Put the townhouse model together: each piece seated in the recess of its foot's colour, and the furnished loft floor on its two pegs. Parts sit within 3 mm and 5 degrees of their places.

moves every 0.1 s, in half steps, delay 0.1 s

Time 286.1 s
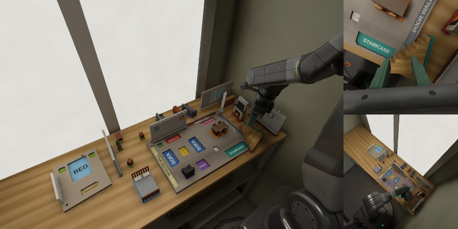C544 R583649391488599505553502585047e586524324

R493474521515578519532
R496474516517576516500
R500474509518576514500
R502474501518574512500
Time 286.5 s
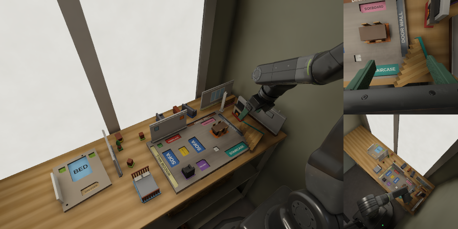C544 R582643396483596524590505543090e588522317

R503478495519566508500
R505482491516558504500
R504484488514552503500
R506486485515548501500
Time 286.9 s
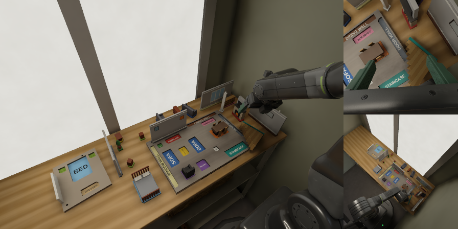C544 R583638395494591542600507498090e589520307

R505486482514546499500
R506486480514546499500
R509486475514550499500
R512486465516556495500
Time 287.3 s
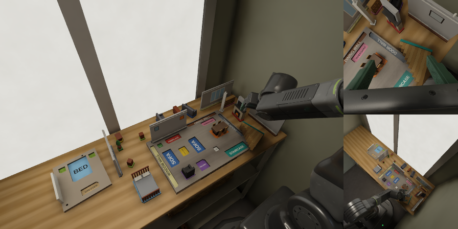C544 R584635390511586550594508466090e589519300

R511488463517556493500
R509494466514548494500
R507500474509534496500
R504502488505516498500
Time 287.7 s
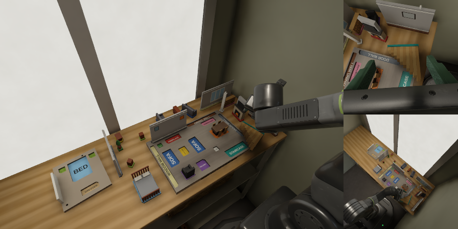C544 R586633383533580551576510435090e589519298

hold
hold
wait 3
R500504500
hold
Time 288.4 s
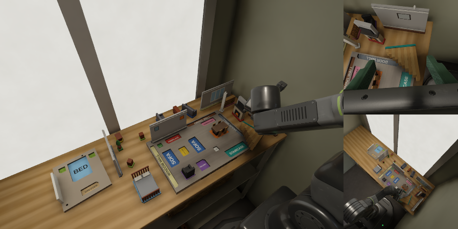C544 R586633382535579551573510433090e589519298

hold
hold
R500504500
R500512500e500512500
R500526500e500526500
